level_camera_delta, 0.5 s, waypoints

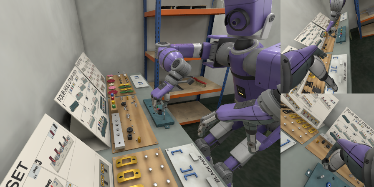R 83 385 582, -1 100 0, -94 -1 -33, 7, tips 15 31 124, 16 61 125, 7 44 65, -10 41 57. L 227 292 295, -1 100 1, 75 1 -66, 96, tips 15 12 123, 21 -106 124, 4 -106 125, -13 -107 122. Base. Camera 478, -1 45 89, 100 3 0

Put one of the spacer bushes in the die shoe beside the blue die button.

R527507531500492499493t502511497i502489497m500501498r500501499 L500500500500500500500 B500500500
